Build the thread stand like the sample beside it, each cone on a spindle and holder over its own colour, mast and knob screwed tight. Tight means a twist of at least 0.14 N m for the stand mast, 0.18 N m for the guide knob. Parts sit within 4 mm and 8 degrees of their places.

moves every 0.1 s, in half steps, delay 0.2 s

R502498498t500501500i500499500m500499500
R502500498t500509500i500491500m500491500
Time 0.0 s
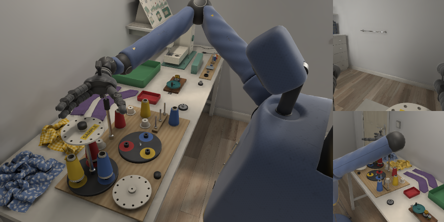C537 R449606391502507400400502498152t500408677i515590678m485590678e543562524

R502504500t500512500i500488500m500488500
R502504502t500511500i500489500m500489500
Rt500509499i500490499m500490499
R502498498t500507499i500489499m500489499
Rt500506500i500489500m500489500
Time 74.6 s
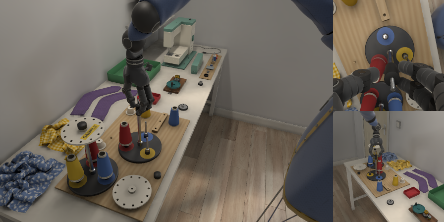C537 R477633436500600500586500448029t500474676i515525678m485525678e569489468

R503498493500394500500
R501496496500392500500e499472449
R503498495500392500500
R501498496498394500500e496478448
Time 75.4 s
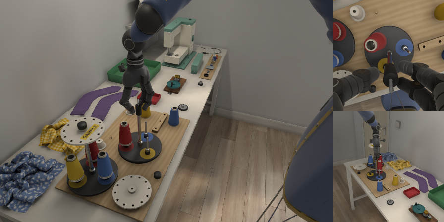C537 R478633435500600500562500579029t500474676i515525678m485525678e569477449

R503498497500402500500e497506503
R504498499500402500500m500499500e496506509
R504498499500412500500t500508500i500491500m500490500e496510517
R502496500500428500500t500511500i500489500m500489500e498518537
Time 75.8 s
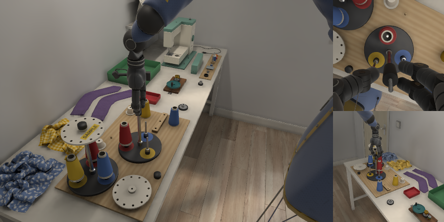C537 R478633435500600500485500599029t500474676i515525678m485525678e569475443

R502498498500454500500t500502500i500499500m500499500e497520540
R502498498500480500500t500503499i500498499m500497499
Rt500509496i500495497m500494497
Rt500513495i500491497m500490496
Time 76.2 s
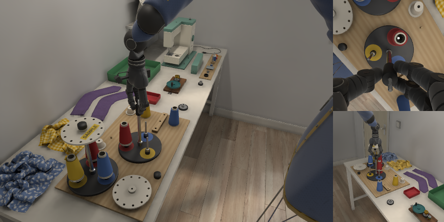C537 R479633435500600500451500587018t500479676i515519678m485519678e570477449

Rt500509496i500494498m500494497
R498496498500514500500t500509497i500494498m500493498e495520532
R497496497500538500500m500494498e495542575
R497496497500566500500i500493498m500493498e493568612
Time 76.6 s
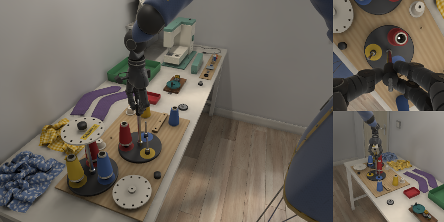C537 R479633435500600500452500588013t500481676i515517677m485516677e570477449

R498496498500590500500t500511496i500492498m500492497e493572602
R496496499500604500500t500513495i500491497m500491497
R495496495502608500500t500514494m500491497
R495496495502608500500
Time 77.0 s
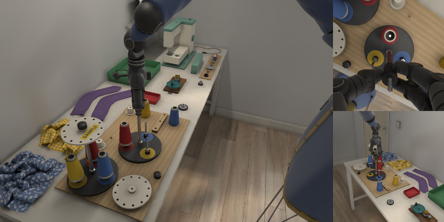C537 R479633435500600500501500600012t500481676i515516677m485515677e569487467

R495496497502608500500t500514494i500491497m500490496
R496496499500610502500
R496496501500610502500e494542534
R496494501500610500500
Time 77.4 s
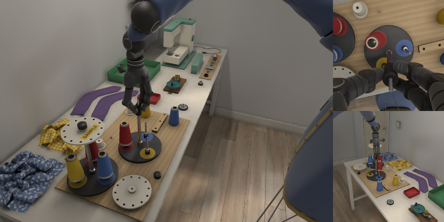C537 R478633435500600500570500571012t500482676i515517677m485516677e568496476

R496494501500610500500
R496496501500608500500
R498496500502608500500e493538524
R498496500502604500500i500489496m500488496e495524513
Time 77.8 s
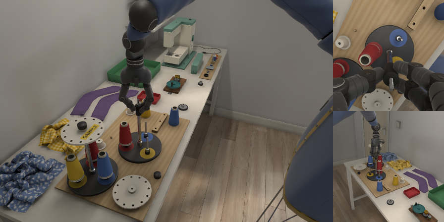C537 R478634436500600500600500502011t500483676i515517677m485516678e567505484

R498494500502598502500e496518511
R500494500500596502500
R500496500500598502500e496532519
R500496500500602500500
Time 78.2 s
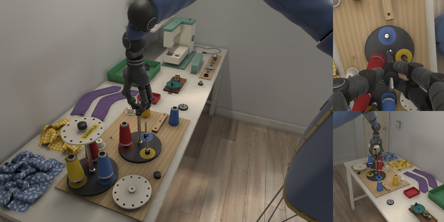C537 R478633436500600500576500435011t500483676i515517677m485516678e567510488

R500494498500604500500
R500496500500604500500e496536517
R500496498502604500500
R502494498502604500500
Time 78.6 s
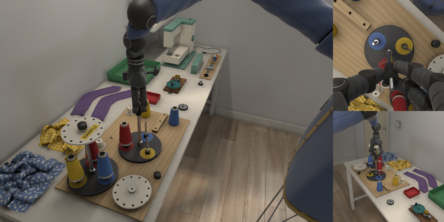C537 R478634437500600500515500401011t500483676i515517677m485516678e567517493

R500494498500604502500e495534513
R499494496500604502500
R499494496500604500500
R499494496500604500500e494530508
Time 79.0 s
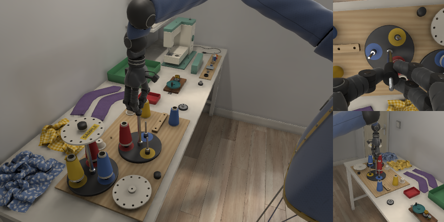C537 R479634436500600500437500422011t500482676i515517677m485515678e566525497

R499494496502602500500
R499494496502596500500e497500497
R499494496500588500500e502472489
R499494496500576502500e506446480
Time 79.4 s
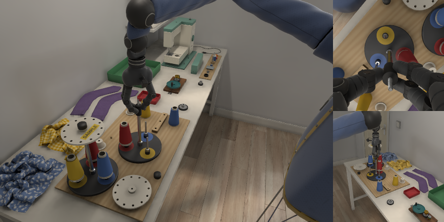C537 R479634436500600500402500483011t500481676i515516677m485514678e565529498

R499494496500558502500t500509497i500494498m500494498e507442476
R499496496500532500500t500501500i500499500m500499500e503456477
R500496498500502500500t500499500i500501500m500501500
R500496500500470500500t500498500i500503500m500503500e502480489
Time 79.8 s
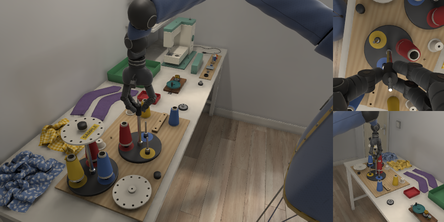C537 R479634436500600500403500523012t500481676i515516677m485515678e566519493

R500496500500442500500t500497499i500504499m500504499
R500496500500418500500t500495500i500506500m500509500e502472483
R500498498500404500500t500494500i500507500
R500498500500400500500t500496501i500505501e501470479
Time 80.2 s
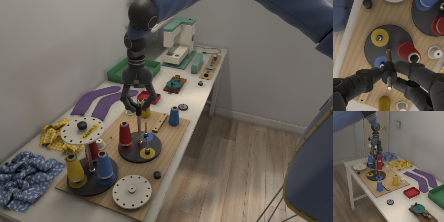C537 R479633436500600500401500487020t500477676i515520677m485519677e567514491

R500498500500398500500t500499500
R500498498500394500500e500468475
R498498498500392500500
R498496498500392500500e499464467
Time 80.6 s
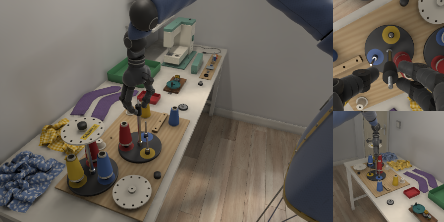C537 R479634437500600500428500430029t500473677i515525678m485524678e568508488

R497496497500394500500
R497498497500394500500e500464463
R497498497500392500500
R497498497500392500500e499466461
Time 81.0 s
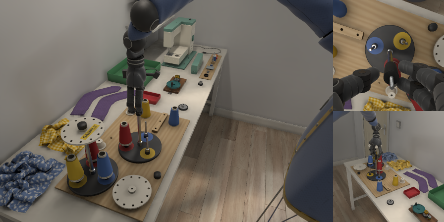C537 R478633437500600500497500400029t500474676i515525678m485525678e568500481

R499498496500394500500
R499498496500394500500e498468457
R501498496500392500500
R501496494500392500500e498468453
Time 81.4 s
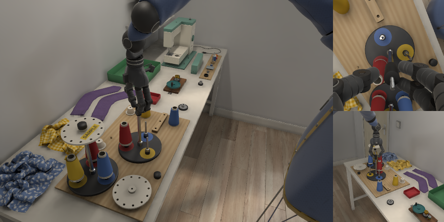C537 R477634436500600500575500434029t500474676i515525678m485525678e569491470

R501498494500392500500
R501498494500394500500e497472449
R501498494498394500500
R501496496500392500500e498476447
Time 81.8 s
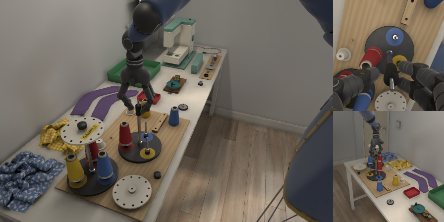C537 R477634436500600501600500505029t500474676i515525678m485525678e569483460

R503496495500392500500
R503498495500394500500e495480444
R503498497498394500500
R503498497500398500500e495490462
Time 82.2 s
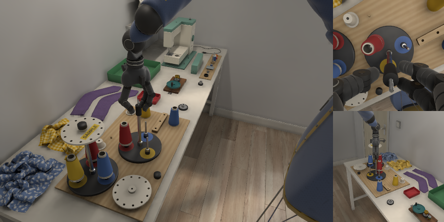C537 R478633435500600501567500574029t500474676i515525678m485525678e569478448

R503498497500400500500e496498482
R503498497500402500500e496502499
R504498499500402500500t500501500i500498500m500499500e497504505
R504498499500414500500t500509500i500490500m500490500e497510521
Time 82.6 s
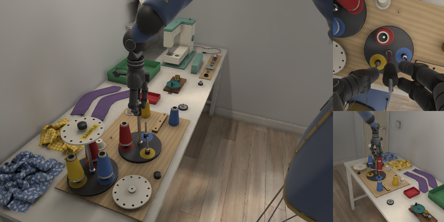C537 R478633435500600500501500600029t500474676i515525678m485525678e569475443

R504498499500430500500t500502500i500498500m500499500e497518542
R502496500500456500500i500499500m500499500e497518540
Rt500499500i500495500m500495500
R499496496500496500500i500495500m500495500
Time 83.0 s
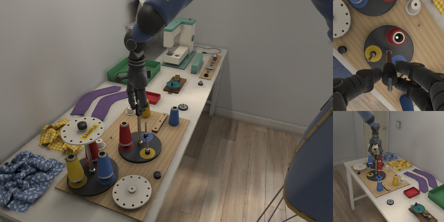C537 R479633435500600500452500588021t500477676i515521678m485521678e569477449

Rt500499500
R501498496t500502499
R502498498500514500500t500507498i500495498m500495498e496518526
R499498496500536500500t500513495i500490496m500490496e495540569
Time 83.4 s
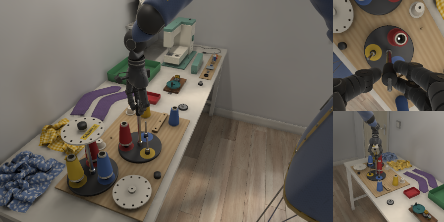C537 R479633435500600500451500587018t500477676i515517678m485517678e570477449

R499498496500562500500t500514495i500488495m500488495e493568610
R498498498500588500500e491574605
R498498498500602500500
R497496495502608500500t500513495m500489496
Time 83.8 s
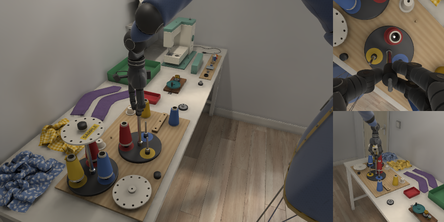C537 R478633435499600500480500598012t500481675i515515677m485516677e570484462

R497496495502610500500i500491497
R495496497500608500500
R496496499500608500500
R498496498500608500500e491542531
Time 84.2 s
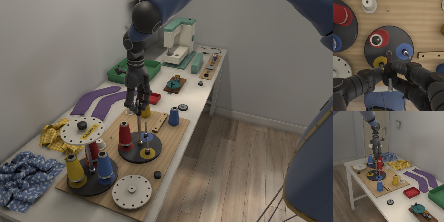C537 R478634435500600500554500584011t500481675i515515677m485516678e569494474

R496496499502608500500
R496496499502608500500
R496496499500610502500
R498496500500610502500e495542530
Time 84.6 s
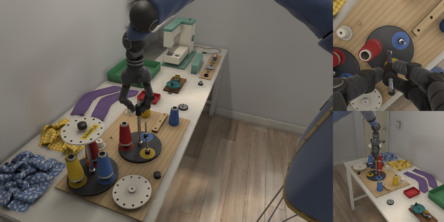C537 R478634436500600500599500513011t500482675i515515678m485517678e567504483

R498496500500604502500e496528517
R498496498500598500500e494520510
R498496498500594500500
R498496498500596500500
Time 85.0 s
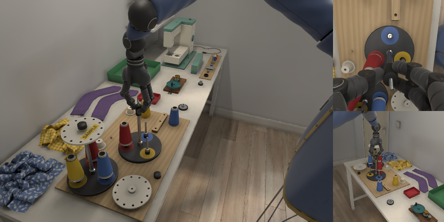C537 R478634436500600500582500443011t500482675i515516678m485517678e567510488

R498496500502600502500e496534517
R500496498502604502500
R500496498500604502500t500510496i500488495m500487495
R500496498500604502500e496534517
